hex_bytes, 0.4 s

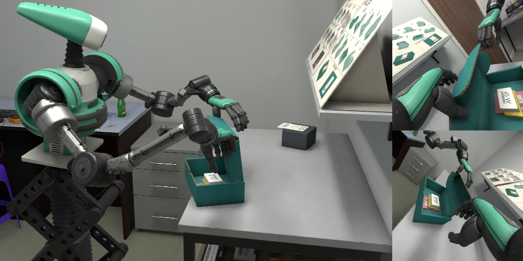R 58 463 1158, 24 94 23, 27 -30 92, 47, tips 15 16 124, 21 77 125, 4 79 125, -12 81 122, -28 83 109. L 112 452 1414, 27 90 -35, -57 44 70, 77, tips 15 -1 125, 21 -93 126, 4 -94 126, -12 -94 122, -28 -95 107. Base. Camera 636, 0 30 95, 100 1 0

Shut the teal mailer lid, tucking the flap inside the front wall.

A348D9A439807963AA7627FA80E80180080080080080080080080080080080080080080080080080080032B7F780B7EF800800800800800800800800800800800800800800800
